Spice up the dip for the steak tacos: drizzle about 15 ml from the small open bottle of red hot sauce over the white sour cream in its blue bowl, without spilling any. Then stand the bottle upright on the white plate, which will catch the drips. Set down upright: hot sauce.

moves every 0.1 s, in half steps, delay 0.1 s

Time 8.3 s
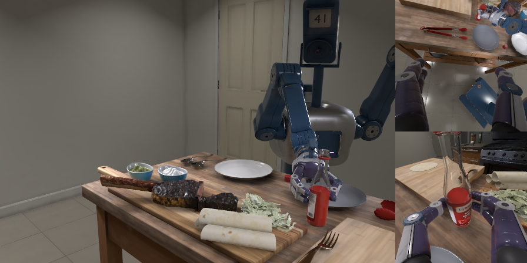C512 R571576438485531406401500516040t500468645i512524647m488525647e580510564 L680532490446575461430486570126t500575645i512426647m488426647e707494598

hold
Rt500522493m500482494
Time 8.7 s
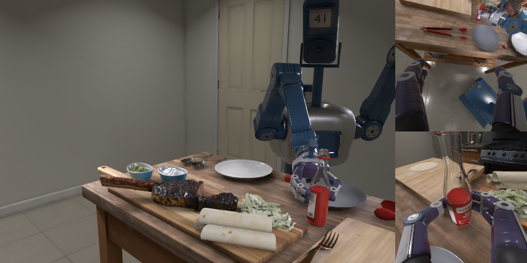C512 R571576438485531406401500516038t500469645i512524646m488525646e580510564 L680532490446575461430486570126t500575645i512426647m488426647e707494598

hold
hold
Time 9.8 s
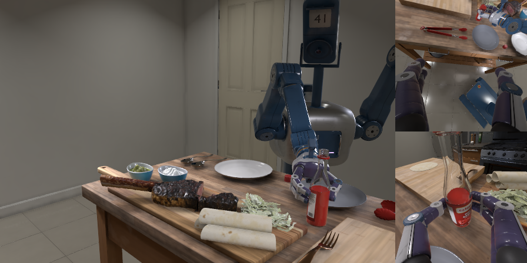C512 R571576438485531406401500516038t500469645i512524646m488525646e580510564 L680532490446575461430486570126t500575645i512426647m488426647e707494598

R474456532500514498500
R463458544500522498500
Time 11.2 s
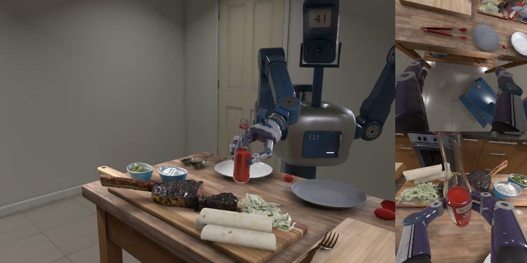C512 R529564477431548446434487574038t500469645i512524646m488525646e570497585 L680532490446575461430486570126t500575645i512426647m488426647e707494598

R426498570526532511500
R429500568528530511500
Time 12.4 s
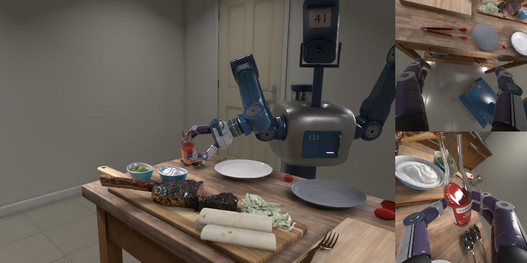C512 R492567512410542514476427564038t500469645i512524646m488524646e545505581 L680532490446575461430486570126t500575645i512426647m488426647e707494598

R473508528540506505500
R480508523538504503500
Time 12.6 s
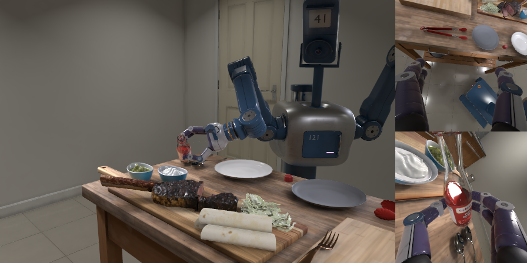C512 R488568515410536523479417551038t500469645i512524646m488524646e542509578 L680532490446575461430486570126t500575645i512426647m488426647e707494598

R482508521536502503500
R489508516532502502500
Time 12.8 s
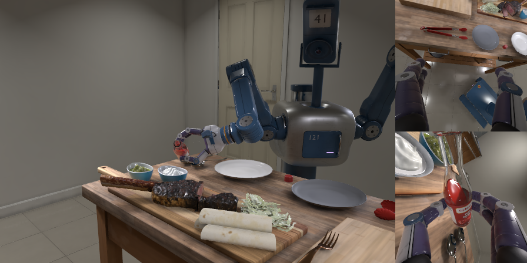C512 R487569517410533528480412542038t500469645i512524646m488524646e541510576 L680532490446575461430486570126t500575645i512426647m488426647e707494598

R492506513526502501500
R494504509518500499500
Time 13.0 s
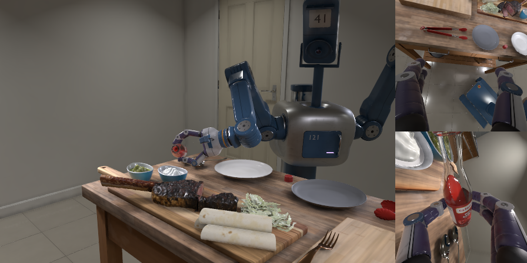C512 R485570518410529532481407532038t500469645i512524646m488524646e540512575 L680532490446575461430486570126t500575645i512426647m488426647e707494598

R497500508512500500500
R499498508
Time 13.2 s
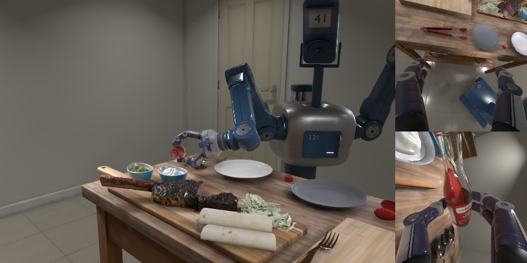C512 R485571518410527534481405525038t500468645i512524646m488524646e540513573 L680532490446575461430486570126t500575645i512426647m488426647e707494598

R499496508502500500500
hold
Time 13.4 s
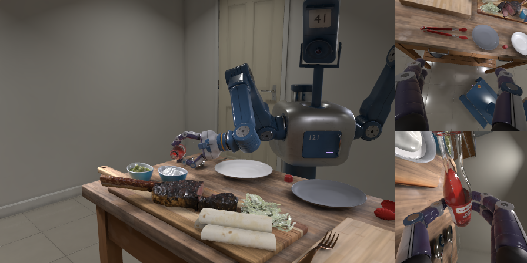C512 R485571519410526534481404522038t500468645i512524646m488524646e540513573 L680532490446575461430486570126t500575645i512426647m488426647e707494598

hold
hold
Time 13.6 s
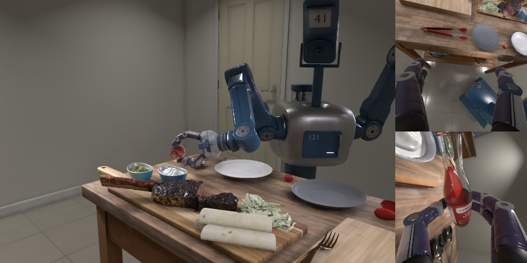C512 R485571519410526534481404522038t500468645i512524646m488524646e540513573 L680532490446575461430486570126t500575645i512426647m488426647e707494598

hold
hold
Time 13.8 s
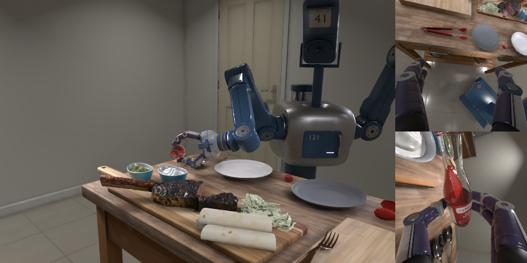C512 R485571519410526534481404522038t500468645i512524646m488524646e540513573 L680532490446575461430486570126t500575645i512426647m488426647e707494598

hold
hold
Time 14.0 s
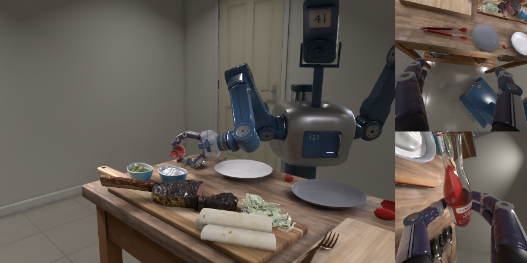C512 R485571519410526534481404522038t500468645i512524646m488524646e540513573 L680532490446575461430486570126t500575645i512426647m488426647e707494598

hold
R499492506508502499500
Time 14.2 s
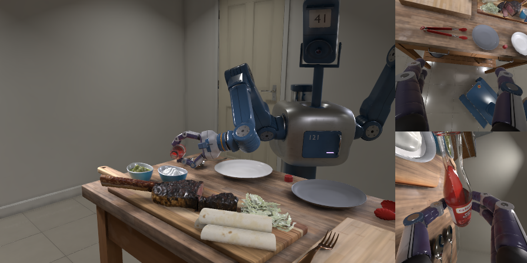C512 R485571519410526534481404522038t500468645i512524646m488524646e540513573 L680532490446575461430486570126t500575645i512426647m488426647e707494598

R499488506516504499500
R499484504520504500500
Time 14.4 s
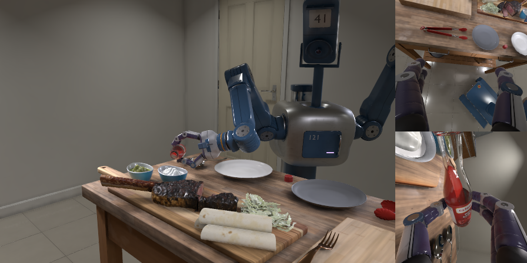C512 R484571519410526535481404521038t500468645i512524646m488524646e540513573 L680532490446575461430486570126t500575645i512426647m488426647e707494598

R499484504518504499500
R499488504512502500500
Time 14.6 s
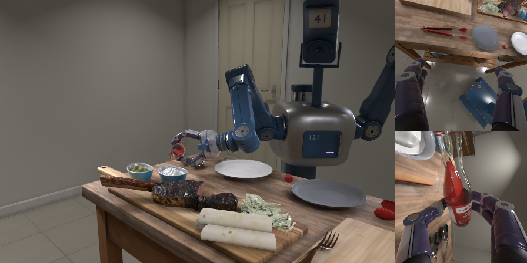C512 R484570519411523538480403514038t500468645i512524646m488524646e541514571 L680532490446575461430486570126t500575645i512426647m488426647e707494598

hold
hold
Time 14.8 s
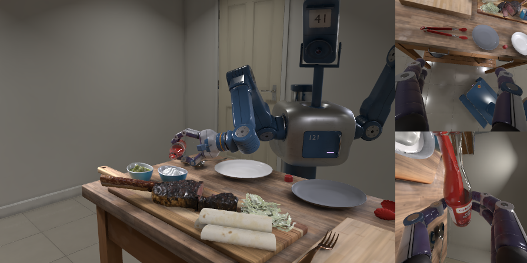C512 R484569519411522540480402509038t500468645i512524646m488524646e541515570 L680532490446575461430486570126t500575645i512426647m488426647e707494598

hold
hold
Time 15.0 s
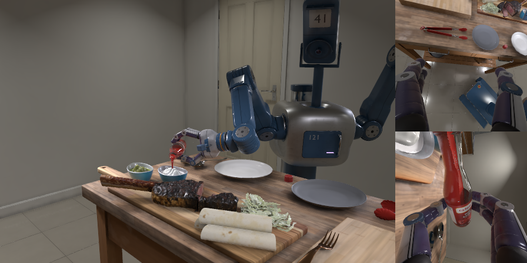C512 R484568519411521540480402509038t500468645i512524646m488524646e541515570 L680532490446575461430486570126t500575645i512426647m488426647e707494598

hold
hold
